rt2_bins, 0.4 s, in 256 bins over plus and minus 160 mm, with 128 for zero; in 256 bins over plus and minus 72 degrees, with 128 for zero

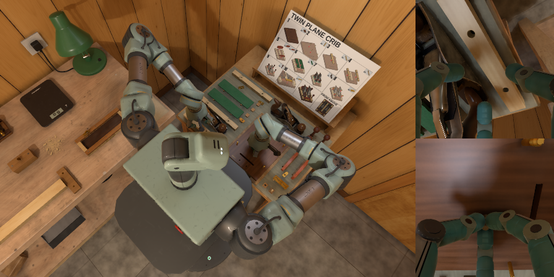R 394 -23 40, 0 -2 -100, -86 51 -1, 2, tips 0 -8 145, 8 5 145, -8 5 145. L 312 253 63, 12 0 -99, -99 0 -12, 50, tips 0 33 147, 28 -17 147, -28 -17 147. Base. Camera -53 -159 1153, 28 27 -92, 70 -72 0

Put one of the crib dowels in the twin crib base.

0 128 128 128 128 128 128 236 128 120 131 138 133 132 119 134 132 128 128 128 128 128 128 165 128 128 128 128 128 128 128 128 128 128 128 128
